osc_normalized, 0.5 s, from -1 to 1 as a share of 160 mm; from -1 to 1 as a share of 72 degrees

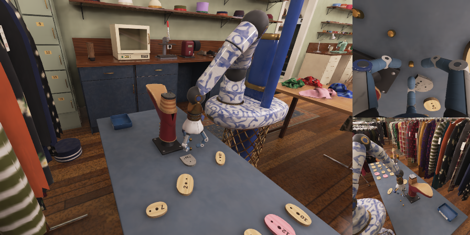R 425 160 778, 1 0 -100, 1 100 0, 45, tips 0 -31 132, 26 16 133, -26 15 133. Base. Camera 803 688 1257, -43 -78 -46, -88 47 4

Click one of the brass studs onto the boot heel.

[0.003, -0.003, -0.069, 0.000, 0.000, 0.000, 0.57, 0.000, 0.019, 0.000, -0.047, -0.027, 0.000, 0.044, -0.022, 0.000, 0.000, 0.000, 0.000]
